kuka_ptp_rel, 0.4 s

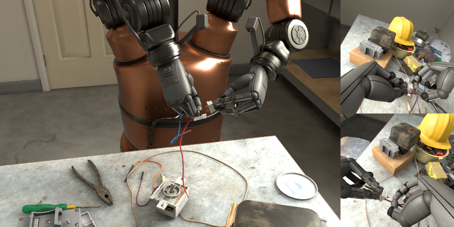R joints -7 30 4 107 -18 20 48, 515 -38 168, -17 54 -82, 92 -20 -33, 0, tips 14 32 90, 16 43 92, 5 37 53, -8 37 47. L joints -26 38 -31 115 108 46 -61, 519 0 180, -5 -91 -40, -97 -6 24, 0, tips 13 -33 105, 20 -42 105, 5 -42 104, -8 -36 48. Torso joints 13. Camera 1094 -199 519, -85 15 -51, 18 98 0

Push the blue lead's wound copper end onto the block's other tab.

R: GRIP(0.5)
L: PTP_REL {A1 0.18, A2 -0.20, A3 -0.11, A4 -0.08, A5 -0.51, A6 0.07, A7 0.32}
